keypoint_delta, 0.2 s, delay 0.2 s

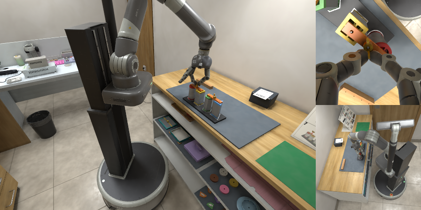R 238 453 884, -6 100 0, -93 -6 37, 0, tips 0 -11 175, 30 103 173, 0 11 177, -30 100 174. Base. Camera 605, -1 58 82, 100 2 0

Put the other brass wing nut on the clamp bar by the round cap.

R502501499499500499501500503t500508497i500506496m500487495r500500500 B500500500
